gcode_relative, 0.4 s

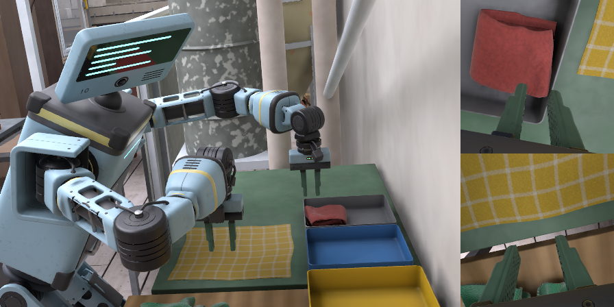R 410 -193 98, -1 1 -100, 100 -1 -1, 40. L 632 125 96, 0 1 -100, -100 -1 0, 24. Base. Camera 599 -1442 720, -11 95 -30, 99 9 -9

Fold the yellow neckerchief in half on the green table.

T2 G91 G1 X-70.1 Y-1.2 Z0.5 A0.0 B0.4 C-0.5 S31.4
